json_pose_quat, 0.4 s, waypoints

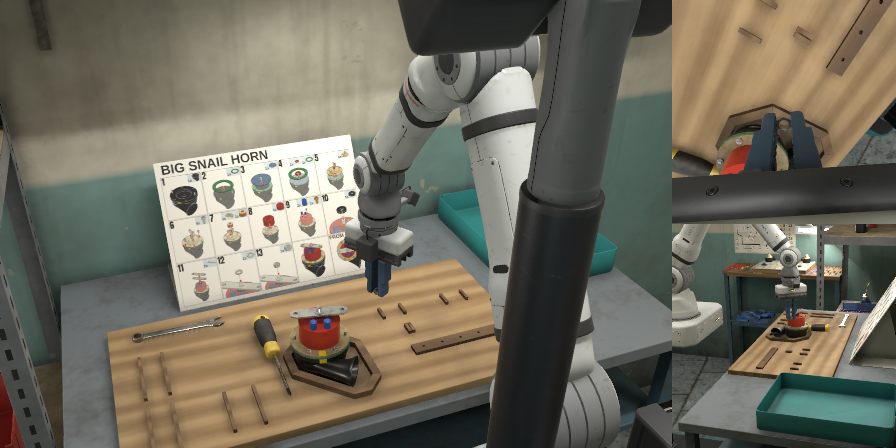R 525 12 1000, 0 0 -100, -84 -54 0, 12. Base. Camera -400 420 1704, 82 -29 -50, -34 -94 -1
{"arm": {"position": [0.525, 0.012, 1.000], "rotation": [0.002, 0.879, -0.477, -0.001], "gripper": 0.012}, "base": [0.000, 0.000, 0.000]}

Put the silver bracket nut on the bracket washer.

{"arm": {"position": [0.521, 0.088, 1.020], "rotation": [0.000, 0.982, -0.191, -0.003], "gripper": 0.000}}
